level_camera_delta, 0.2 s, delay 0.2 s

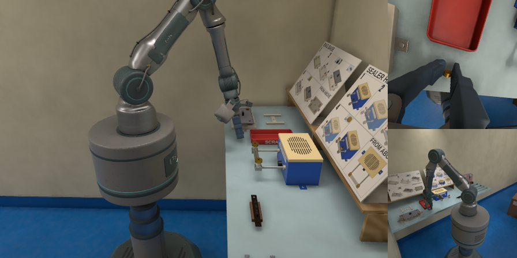R 182 617 1195, 20 96 -18, -12 -16 -98, 16. Base. Camera 644, -2 43 90, 100 5 0

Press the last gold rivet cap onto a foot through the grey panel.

R501497501499501473495 B500500500
